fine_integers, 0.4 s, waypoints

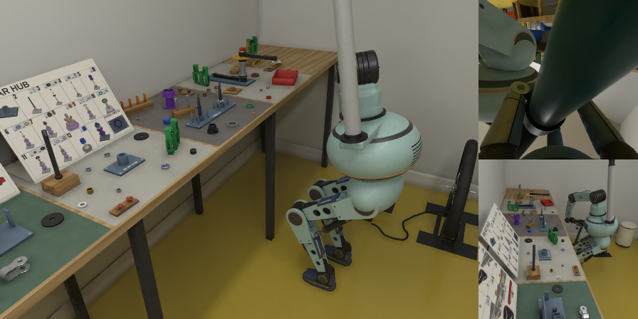R -73 -314 568, -85 53 1, -46 -75 48, 6, tips 0 -10 142, -11 4 142, -9 -9 140. Base. Camera -497 1320 1428, 53 -69 -50, -81 -59 -4
-7306,-31429,56774,-18895,11068,22030,613,0,-954,14248,-1085,389,14228,-859,-857,13982,0,0,0

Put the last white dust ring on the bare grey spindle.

-7306,-32400,54840,-20151,11188,21556,4182,0,1717,12323,-3508,-2006,10219,2720,-1560,10885,-2,1,0
